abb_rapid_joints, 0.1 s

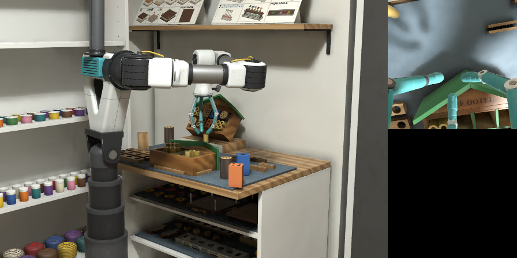R joints 89 29 -83 104 -91 96 14, 446 -17 972, -1 0 -100, -49 -87 0, 32, tips 0 -22 200, 19 11 200, -19 11 200. Torso joints 354. Base. Camera -899 -1743 1370, 59 79 -18, 80 -60 0
MoveAbsJ [88.8,29.5,-82.8,104.0,-91.3,96.2,13.8], vmax, fine, tool0;
g_MoveTo 31.5;
Set_thumb [0.0,-22.3,199.7];
Set_index [18.8,10.9,200.0];
Set_middle [-19.4,11.1,199.8];
Set_torso [354.4];
Set_base [0.0,0.0,0.0];

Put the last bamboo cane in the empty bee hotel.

MoveAbsJ [89.2,20.3,-83.1,89.9,-92.8,95.1,4.8], vmax, fine, tool0;
g_MoveTo 31.4;
Set_index [19.0,10.9,199.9];
Set_middle [-19.6,11.1,199.8];
Set_base [0.0,0.1,0.0];
